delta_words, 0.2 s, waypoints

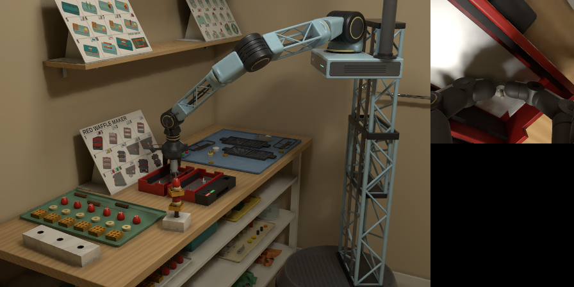R -188 802 2129, -3 99 14, -15 -14 98, 9, tips 0 -20 158, 30 108 171, 0 13 160, -30 94 177. Camera 825, 0 29 96, 100 0 0

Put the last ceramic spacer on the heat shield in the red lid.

R up 1 close 9t500502500i500501500m500498499r500500500
